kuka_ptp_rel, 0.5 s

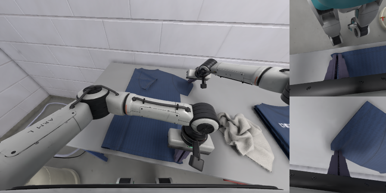R joints 88 36 -111 59 -107 42 -132, 728 -346 819, 57 -10 -82, 18 98 0, 2. L joints 73 -14 -91 92 84 -92 96, 227 -139 816, -17 3 -98, 18 98 0, 6. Torso joints 322. Base. Head 0 48. Camera 148 0 1289, 67 0 -74, 0 -100 0

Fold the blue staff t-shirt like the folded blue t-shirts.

R: PTP_REL {A1 0.47, A2 0.08, A3 0.07, A4 0.40, A5 0.01, A6 0.50, A7 0.10}
R: GRIP(2.8)
L: PTP_REL {A1 0.23, A2 -0.07, A3 0.19, A4 0.10, A5 0.13, A6 -0.32, A7 0.62}
L: GRIP(0.8)
